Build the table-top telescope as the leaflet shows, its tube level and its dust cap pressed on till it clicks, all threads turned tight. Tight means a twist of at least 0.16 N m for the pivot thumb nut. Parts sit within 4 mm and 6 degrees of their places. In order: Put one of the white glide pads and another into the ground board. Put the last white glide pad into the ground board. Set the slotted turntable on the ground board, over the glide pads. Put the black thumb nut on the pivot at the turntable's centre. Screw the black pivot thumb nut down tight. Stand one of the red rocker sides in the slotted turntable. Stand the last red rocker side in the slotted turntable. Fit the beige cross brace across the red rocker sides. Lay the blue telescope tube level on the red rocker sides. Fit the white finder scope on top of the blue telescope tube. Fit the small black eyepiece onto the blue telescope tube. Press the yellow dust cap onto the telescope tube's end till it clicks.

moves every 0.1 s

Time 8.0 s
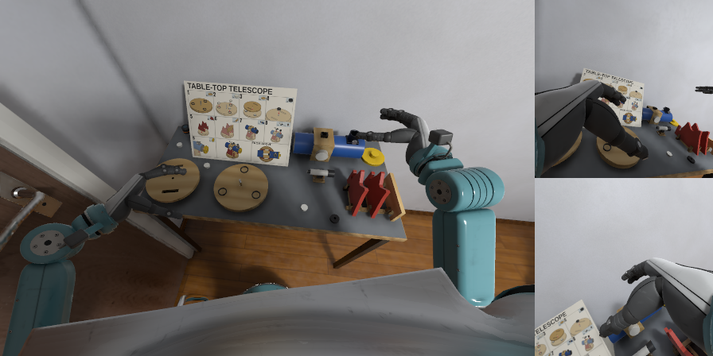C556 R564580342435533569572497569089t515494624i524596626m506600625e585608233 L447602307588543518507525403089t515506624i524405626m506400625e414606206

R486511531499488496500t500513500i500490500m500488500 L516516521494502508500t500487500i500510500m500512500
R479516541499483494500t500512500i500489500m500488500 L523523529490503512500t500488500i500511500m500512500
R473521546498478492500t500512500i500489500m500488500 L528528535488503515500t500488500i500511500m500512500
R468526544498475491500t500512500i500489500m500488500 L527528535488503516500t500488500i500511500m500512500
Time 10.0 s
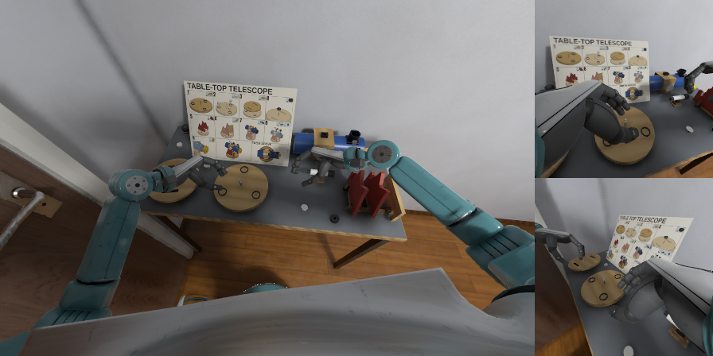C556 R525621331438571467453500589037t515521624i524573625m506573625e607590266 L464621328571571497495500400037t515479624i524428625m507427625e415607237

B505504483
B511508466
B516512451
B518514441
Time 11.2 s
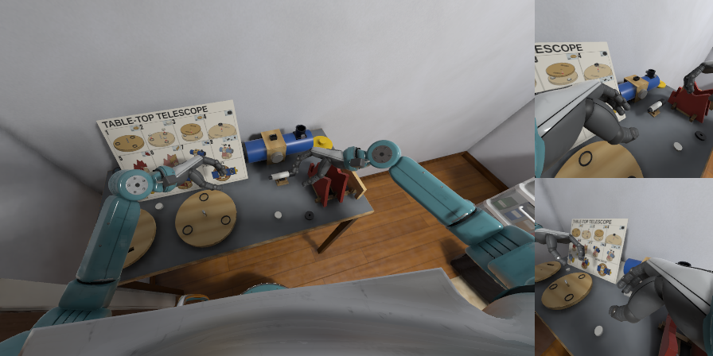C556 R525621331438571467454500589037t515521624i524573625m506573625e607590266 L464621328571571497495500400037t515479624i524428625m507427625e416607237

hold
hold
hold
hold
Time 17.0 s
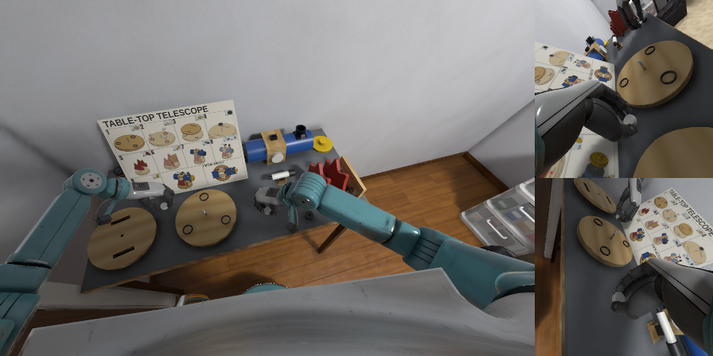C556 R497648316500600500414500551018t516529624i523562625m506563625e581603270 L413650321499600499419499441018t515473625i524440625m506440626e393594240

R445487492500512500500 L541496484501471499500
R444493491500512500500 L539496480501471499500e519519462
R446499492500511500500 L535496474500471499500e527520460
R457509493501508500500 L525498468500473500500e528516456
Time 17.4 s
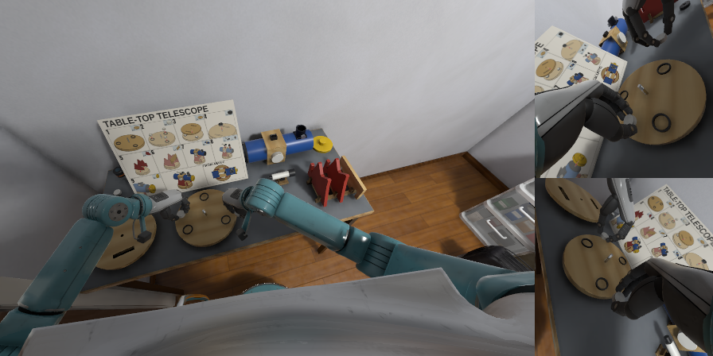C556 R473644312500600499424500565018t516529624i523562625m506563625e558607268 L429649312500600500451500413018t515473625i524440625m506440626e400601223

R469517495501506500500 L515500466500476500500e527511455
R483518497500504500500 L507506476500484500500
R494514499 L502511490500492500500
R500508500 L500509498500497500500
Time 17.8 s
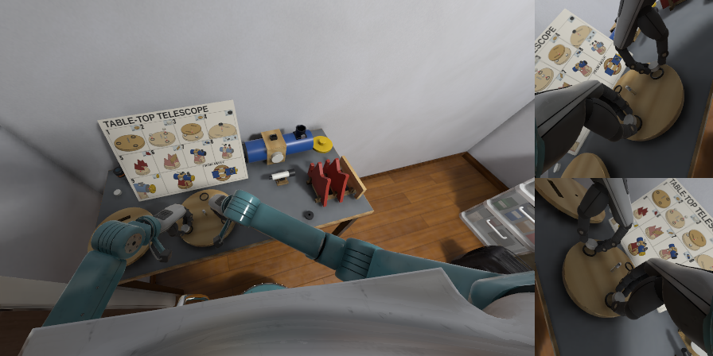C556 R464651311500600500428501570018t516529624i523562625m506563625e549607266 L433651302500600500475500403018t515473625i524440625m506440626e409605209

R501503500
hold
hold
R499504501502500500500 L499503502500500501500
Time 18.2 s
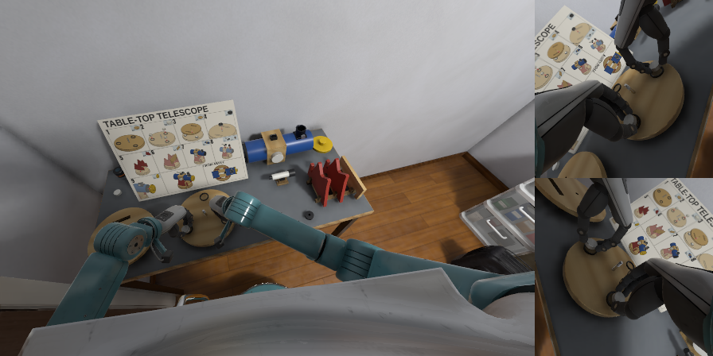C556 R464652311500600500428500570018t516529624i523562625m506563625e549607266 L433652302500600500475500403018t515473625i524440625m506440626e410605209

R498507501504500501500 L499507504
R498508500 L500508503
R499507500501500500500 L500507502
R500504500 L500504501501500501500
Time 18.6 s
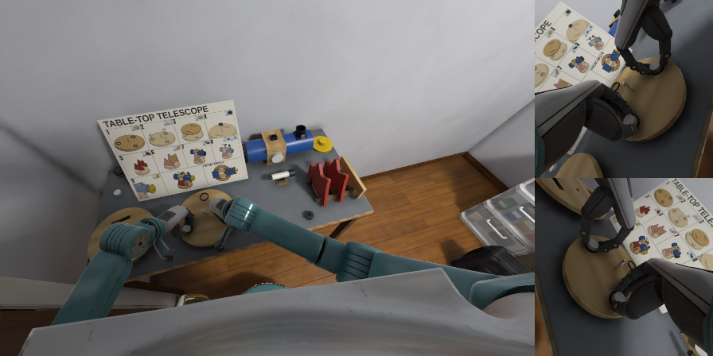C556 R464655311500600504428497570018t516529624i523562625m506563625e549608265 L433655303499600500476500403018t516473625i524440625m506441625e410605210

hold
hold
Rt500507499i500496499 Lt500491498i499504499m500503499
R500501500500501500500t500502500i500499500m500499500 L500501500499501500500t500497500i500501500m500501500
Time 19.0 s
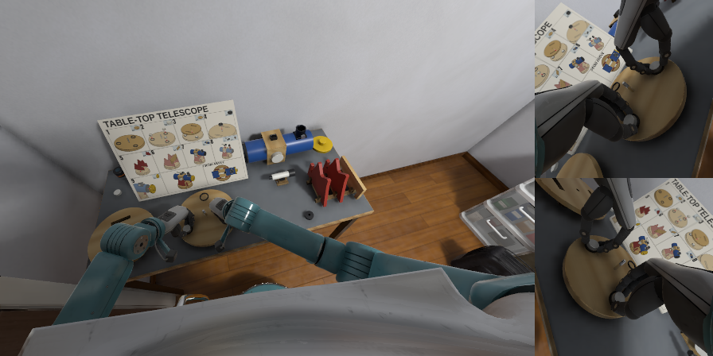C556 R464655311499600504428497569018t515529624i524562625m506563625e549608265 L433655303498600501476501403018t516473625i524440625m506441625e411606210

Rt500499500i500501500m500501500 Lt500501500i500499500m500499500
Ri500502500m500502500 Lt500501500i500499500m500498500
Rt500499499i500502500m500503500 Lt500501499i500498499m500497500
R500500500t500498500i500503500m500503501 L499500500t500501500i500497500m500497501
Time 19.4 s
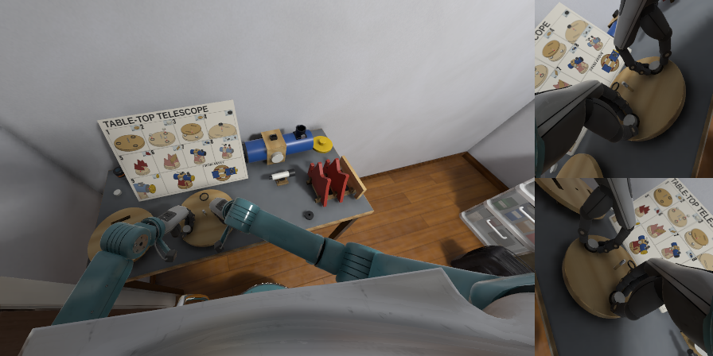C556 R464655311499600504429497570022t515527624i524564625m506564624e549608264 L433655303498600500475500403022t516476625i524438625m506440624e410605210

R500495500t500495500i500507500m500507501 L499494500t500505500i500492500m500491501
R501487500499500501500m500508501 L497488501500499500500t500506500i500490501m500485501
R507476501494501506500t500498500m500504500 L485484507500494500500t500503499m500490500
R515469501488502512500 L469483514500489500500i500496500
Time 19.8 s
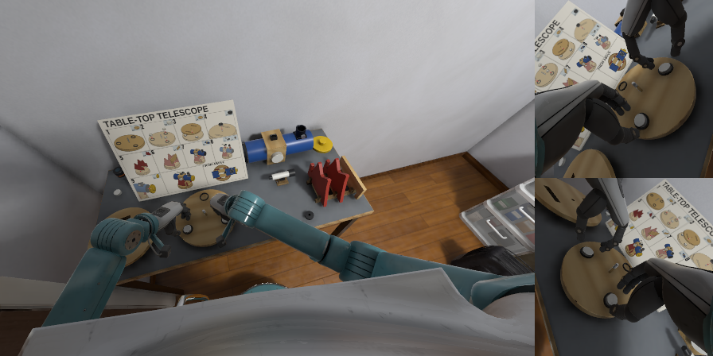C556 R466648311493600498430497571033t515523624i524571625m506571626e551608265 L428649305498600500481500402038t516480624i524428626m506427625e409605211

R524469501483502517500e535500507 L455488519500485499500t499499500m501500500
R531473500481502519500e548496511 L445494521500481499500
R536477499480502520500e552494507 L441498521500478500500
R538481498480502520500 L440498520500477501500
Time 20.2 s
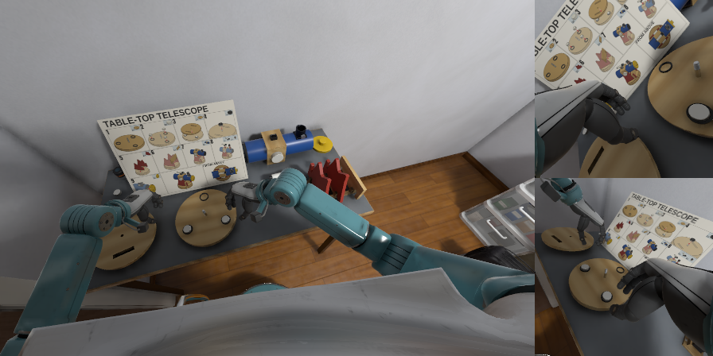C556 R478636309466590472433498574033t515523624i524571625m506571625e569607268 L405647314499600500510500400038t515480625i524428625m507427625e406604217

R539484498481502519500 L441498520500477500500
R537486499483502517500 L441498522501476500500
R528490499487501512500 L443498526500476501500
R517493499492501507500 L444499529500476501500
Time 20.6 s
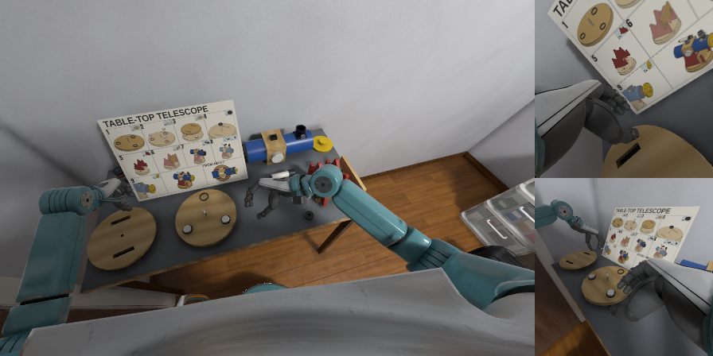C556 R491630308448572455435500576033t515523624i524571625m506571625e585604264 L379646324500600500544500410037t515480625i524428625m507427625e405604229

R507497499 L446501532500477501500
L449504534500479501500
L456510532500483501500
L465514526501487501500
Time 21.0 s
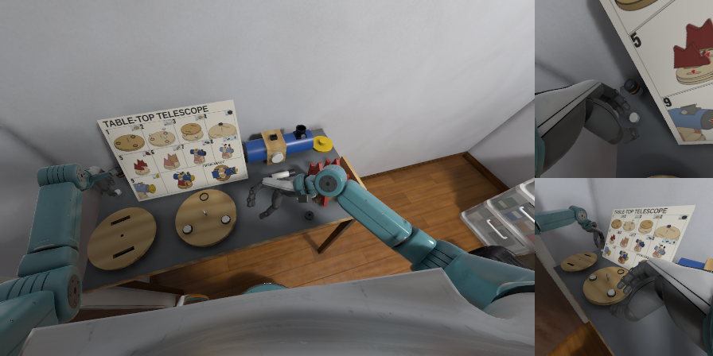C556 R493629308446571454435500576033t515523624i524571625m506571625e587603263 L359649337501600499568499426037t515480625i524428625m507427625e403597250

R500500500 L480515516501492501500
L493514507
L499509502500499501500
hold
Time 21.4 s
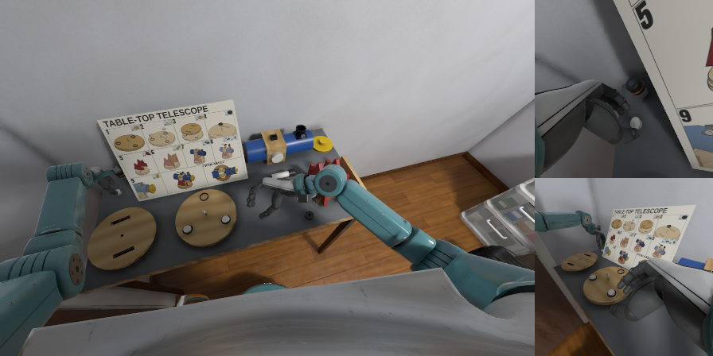C556 R493629308446571454435500576033t515523624i524571625m506571625e587603263 L355653340500600500572500430037t515480625i524428625m507427625e404593259

hold
hold
L500504500
L500508500
L500512500
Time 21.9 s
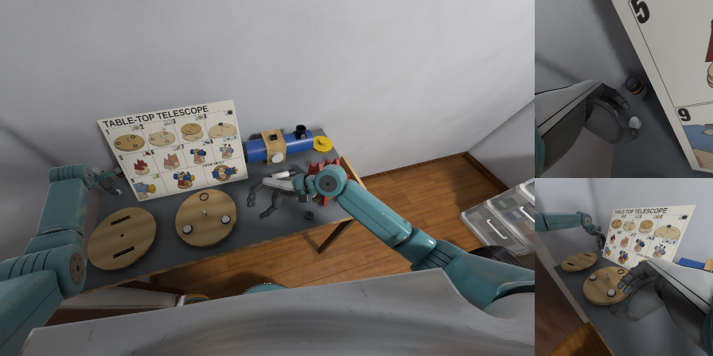C556 R493629308446571454435500576033t515523624i524571625m506571625e587603263 L355655340500600500571500430037t515480625i524428625m507427625e404593259

L500515500
L500514499
L500510499
L500505500
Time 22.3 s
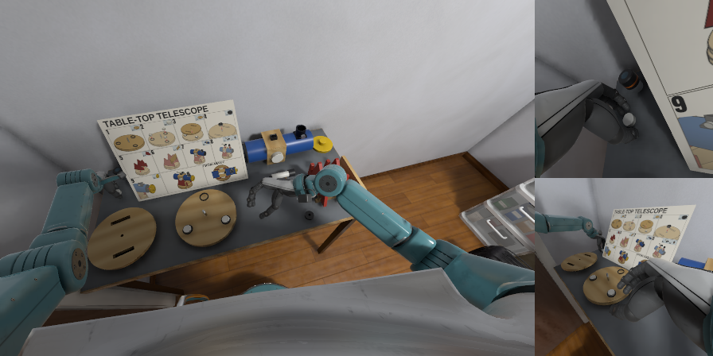C556 R493629308446571454435500576033t515523624i524571625m506571625e587603263 L355660340500600500571500430037t515480625i524428625m507427625e404592261

hold
hold
Lt501496500i500502500m500503500
Lt501494500i500505500m500505500
Lm500505500
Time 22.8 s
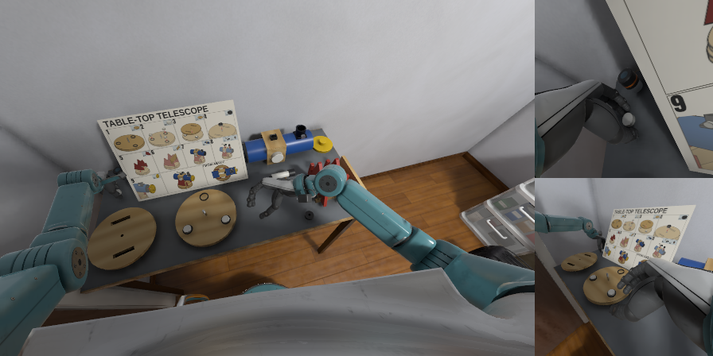C556 R492629308446571454435500576033t515523624i524571625m506571625e587603263 L355661340500600500571500430034t515479625i524430625m507430625e404592261

Lt500494500i500505500m500505500
Lt500493499i500505500m500505500
Li500505500m500505500
Lt501493499i500505500m500505500
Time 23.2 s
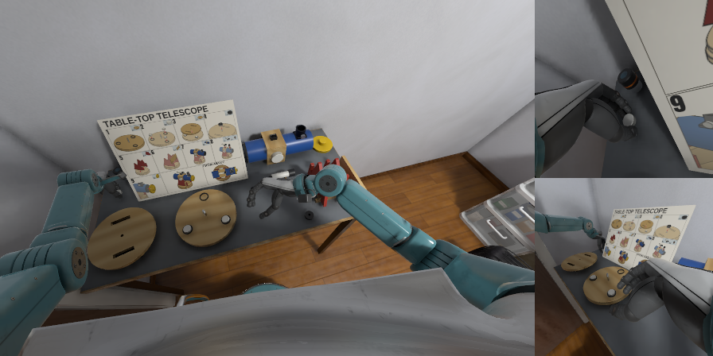C556 R492629308446571454435500576033t515523624i524571625m506571625e587603263 L355661340500600500571500430024t515475625i524436625m507436625e404592261

Li500505500m500505500
Lt501500500i500505500m500501500
Lt500497499i499501499m500502499
Lt500492498i499502499m499503498
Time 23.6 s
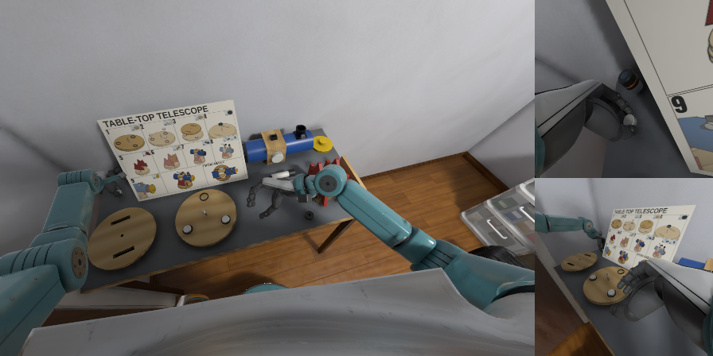C556 R493629308446571454435500576033t515523624i524571625m506571625e587603263 L355661340500600500571500430020t515474625i524439626m507438626e404592261

Lt501488497i499504498m499505498
L500500500
L500495500i499505498
L501488499500501500500
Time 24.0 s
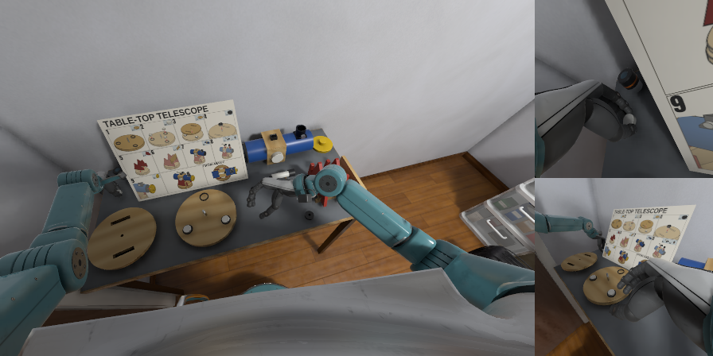C556 R493629308446571454435500576033t515523624i524571625m506571625e587603263 L355660340500600500571500430018t515472624i524439625m506438625e404592261

L507479493500505500500t500490498i499505499
L516474485500511500500
L530474477500517500500
L541478472500522500500
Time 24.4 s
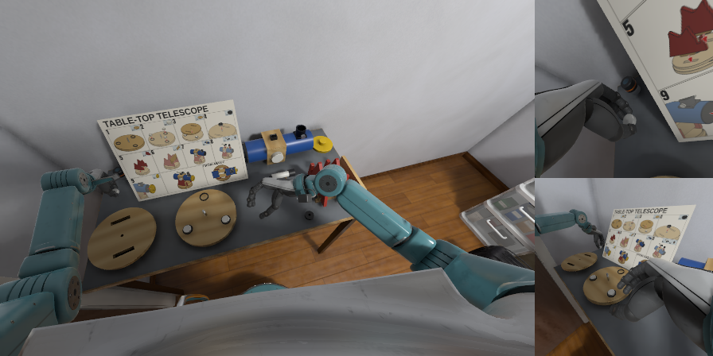C556 R493629308446571454435500576033t515523624i524571625m506571625e587603263 L362650334500600500560500420018t515472624i524439625m506438625e404599247

L550485474500525500500
L554491479500526499500
L557497487499527499500
L558501493499528499500
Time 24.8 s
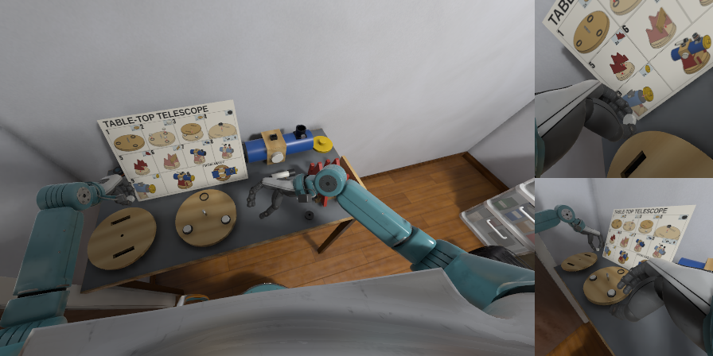C556 R493629308446571454435500576033t515523624i524571625m506571625e587603263 L385645325499600500526500403018t515472624i524439625m506438625e403603231

L559503500500529499500
L559503505500529499500
L558503509500528499500
L558502511500527499500
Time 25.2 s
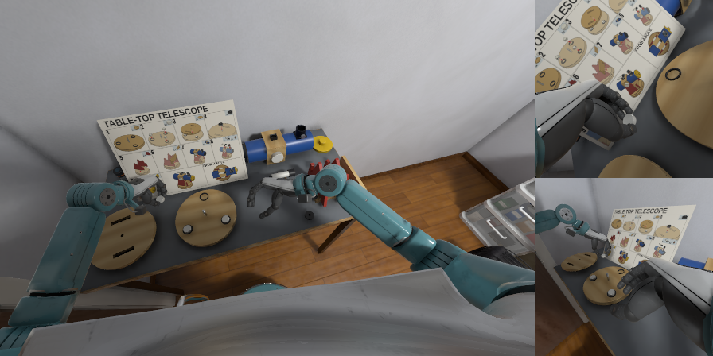C556 R493629308446571454435500576033t515523624i524571625m506571625e587603263 L410647327500600500484500401018t515472624i524439625m506438625e403603232

L558502512500525499500
L557502513500523500500
L550505511500520500500
L540508509500515499500
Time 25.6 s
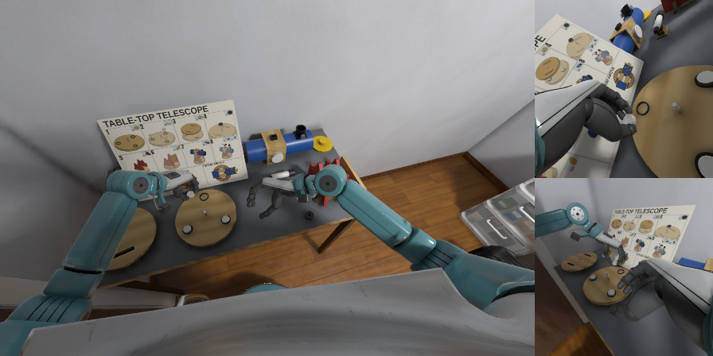C556 R492629308446571454435500576033t515523624i524571625m506571625e587603263 L434648332499600500451499413018t515472624i524439625m506438625e408603242

L523510505500509499500
L509511502500505500500
L502508500
hold
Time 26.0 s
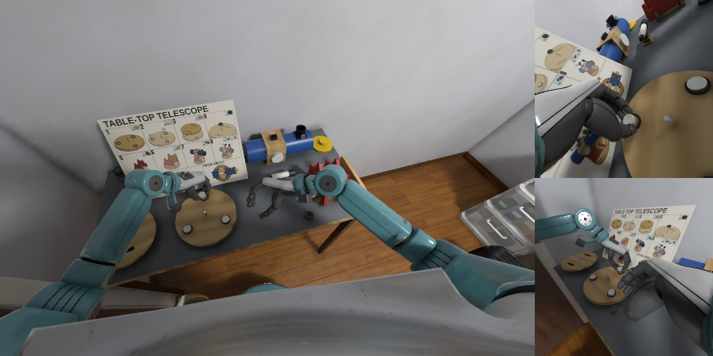C556 R493629308446571454435500576033t515523624i524571625m506571625e587603263 L441652333499600500443499418018t515472624i524439625m506438625e411603245

L500500500
hold
hold
L500502501501500498500
L500505502501500497500
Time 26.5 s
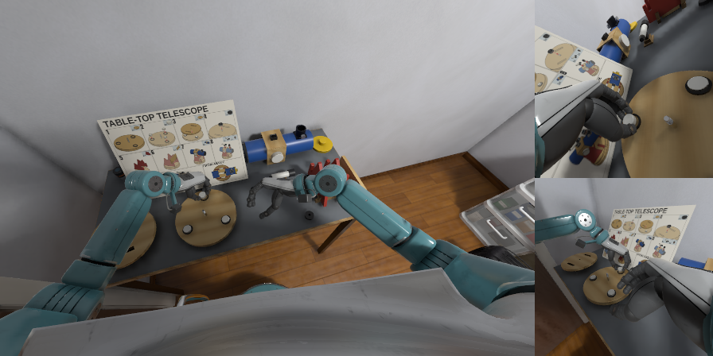C556 R493629308446571454435500576033t515523624i524571625m506571625e587603263 L441653333501600500443501418018t515472624i524439625m506438625e411603245

L500506501
L500505501
hold
hold
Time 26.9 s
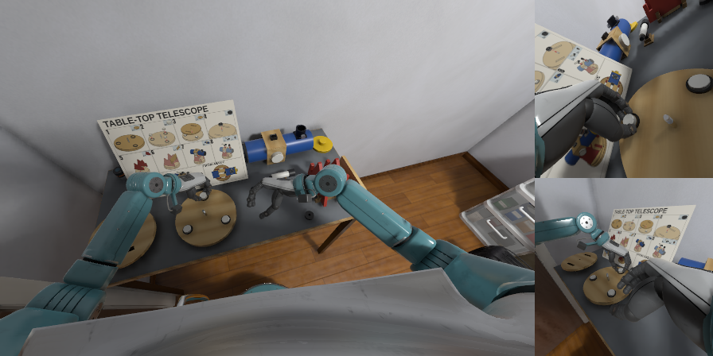C556 R493629308446571454435500576033t515523624i524571625m506571625e587603263 L441654334502600501443502418018t515472624i524439625m506439625e411604245

R505499504t500497500i500503500m500502500 Lt500492498i499504499m500503499
R512497508500502500500t500495500i500505500m500505500 Lt500497500i500501500m500501500
R524494516500505500500 Lt500501500i500499500m500499500
R534492522500507500500 Lt500501500i500499500
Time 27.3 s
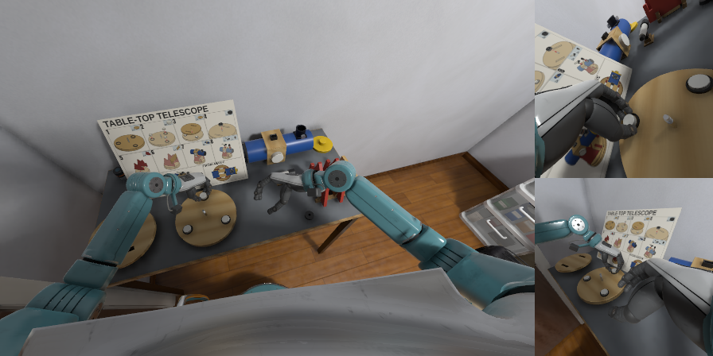C556 R500627313444571457439500579042t515519624i524575625m506576625e591602264 L441654334502600501443502418021t515473625i524438626m506438625e411604245

R543490528500508500500 Lt500501500i500498500m500498500
R548489531500510500500 L500500500t500502500i500497500m500497500
R545489530500510500500 L500495500t500505500i500493500m500492501
R538491525500508500500 L501487500499499498500t500509500i500488500m500485501
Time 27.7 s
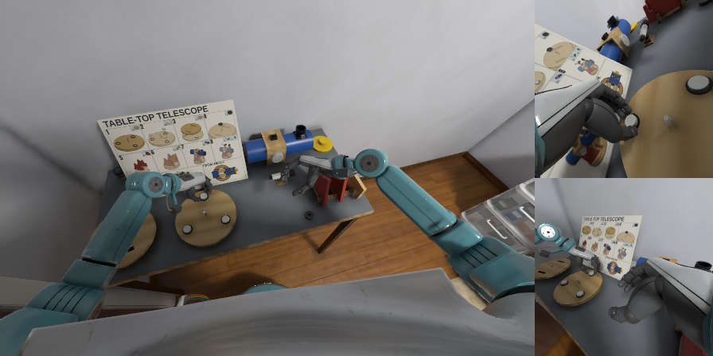C556 R517623325439571464449500586042t515518624i524576625m506576625e601596263 L441654334502600500443502418027t514476625i524434626m506434625e411604245

R527493518500505500500 L505475502498494493500t501506500m500490500
R517496511500503500500 L511467503497488487500
R508498505 L519467504496484482500
L525470504494482480500
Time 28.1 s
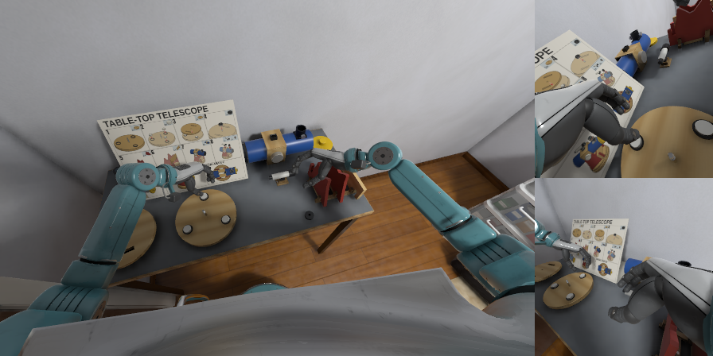C556 R525621330437571467454500589042t515518624i524576625m506576625e604593263 L448640335524597498461507408042t515482625i524424626m506424625e412604245

L528474504494481480500e525509498
L529477504494481480500
L530479504495481479500e523508495
L531480505495482479500e511505495
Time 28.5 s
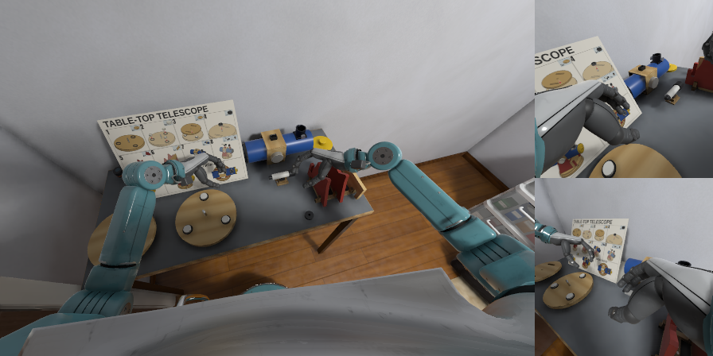C556 R525621330437571467454500589042t515518624i524576625m506576625e604593263 L462629337553585501491507401042t515482625i524424626m506424625e423608244

L532481504495483481500e506503497
L531482504495484483500e507502497
L525486503497488488500e504501499
L516491501498494493500e499499501
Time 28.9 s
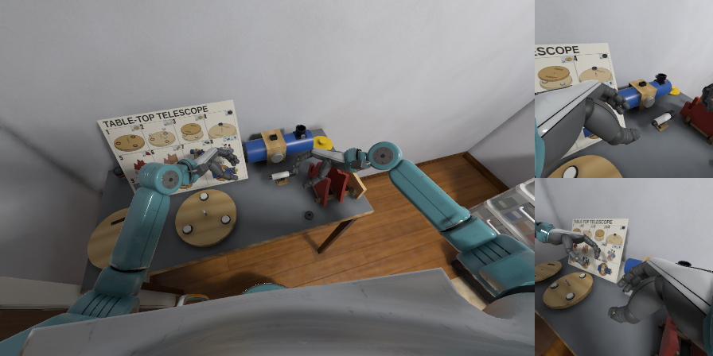C556 R525621330437571467454500589042t515518624i524576625m506576625e604593263 L474622339569572509512501401042t515482625i524424626m506424625e425609243

L507496501499497496500e497499501
Le498500500
hold
hold
B500500501
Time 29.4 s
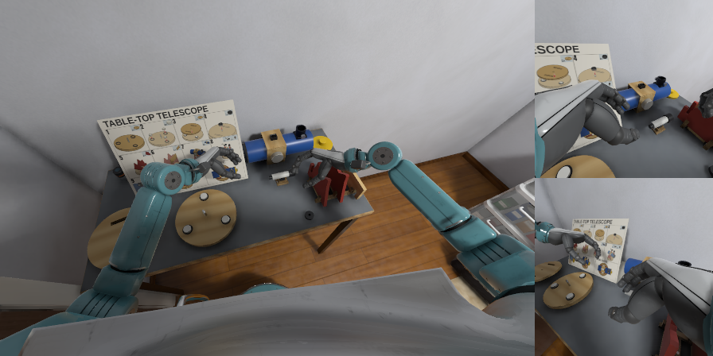C556 R525621330437571467454500589042t515518624i524576625m506576625e604593263 L475621339570570509513500401042t515482625i524424626m506424625e425609243

B500500507
B500499518
B500498530
B500498542
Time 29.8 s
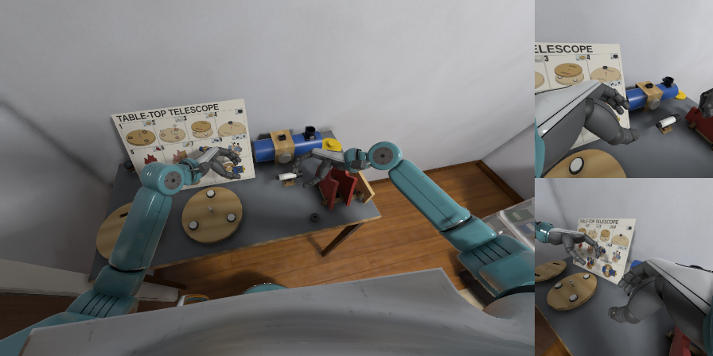C556 R525621330437571467454500589042t515518624i524576625m506576625e605593262 L475621339570571509513500401042t515482625i524424626m506424625e425609244

B500498552
B500498560
B500497567
B500497571
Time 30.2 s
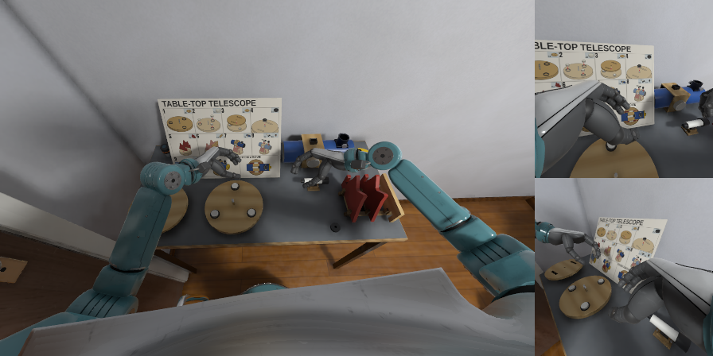C556 R525621330437571467454500589042t515518624i524576625m506576625e605593260 L475621339570571509513500401042t515482625i524424626m506424625e425609245

B500497573
B500497573
B500497571
B500497567
